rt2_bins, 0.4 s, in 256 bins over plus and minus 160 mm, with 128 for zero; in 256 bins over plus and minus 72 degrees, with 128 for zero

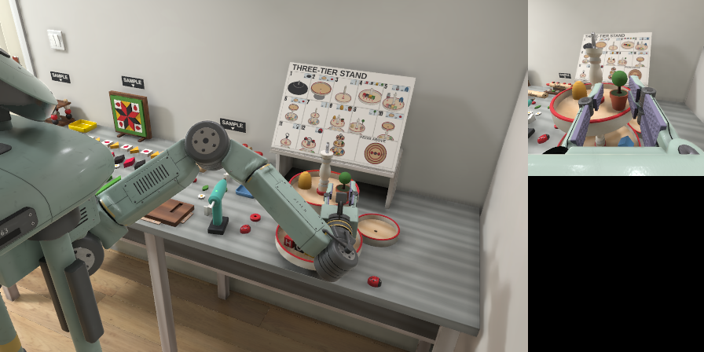R 655 -465 265, 97 24 8, 24 -97 1, 41. Base. Camera -254 -663 816, 79 36 -49, 42 -91 1

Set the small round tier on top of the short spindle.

0 128 166 140 118 154 121 193 128 128 128
